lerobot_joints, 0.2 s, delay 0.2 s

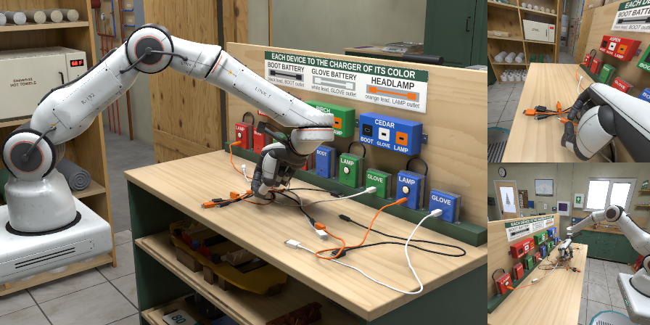R joints 32 46 78 -108 -103 117, 570 -152 34, -36 27 -90, 53 85 4, 0, tips 24 59 154, 26 85 156, 9 62 96, -14 58 85, -31 57 78. Torso joints 517. Base. Camera -276 -1300 570, 55 78 -30, 81 -58 -2
{"j1.pos": 32.2, "j2.pos": 45.7, "j3.pos": 77.6, "j4.pos": -108.5, "j5.pos": -103.2, "j6.pos": 116.7, "grip.pos": 0, "thumb_x.pos": 24.2, "thumb_y.pos": 59.0, "thumb_z.pos": 154.0, "index_x.pos": 25.5, "index_y.pos": 85.1, "index_z.pos": 156.0, "middle_x.pos": 9.4, "middle_y.pos": 62.1, "middle_z.pos": 95.9, "ring_x.pos": -13.8, "ring_y.pos": 58.3, "ring_z.pos": 85.4, "little_x.pos": -30.6, "little_y.pos": 57.3, "little_z.pos": 77.6, "t1.pos": 516.5, "forward.pos": 0.0, "left.pos": 0.0, "turn_left.pos": 0.0}

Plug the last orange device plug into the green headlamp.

{"j1.pos": 35.5, "j2.pos": 41.1, "j3.pos": 85.4, "j4.pos": -106.1, "j5.pos": -91.2, "j6.pos": 117.6, "grip.pos": 0, "thumb_x.pos": 25.6, "thumb_y.pos": 67.5, "thumb_z.pos": 150.0, "index_x.pos": 26.9, "index_y.pos": 76.6, "index_z.pos": 152.1, "middle_x.pos": 9.4, "middle_y.pos": 62.1, "middle_z.pos": 95.7, "ring_x.pos": -13.9, "ring_y.pos": 58.6, "ring_z.pos": 85.5, "little_x.pos": -30.2, "little_y.pos": 57.3, "little_z.pos": 78.0, "t1.pos": 516.6, "forward.pos": 0.0, "left.pos": 0.0, "turn_left.pos": 0.0}
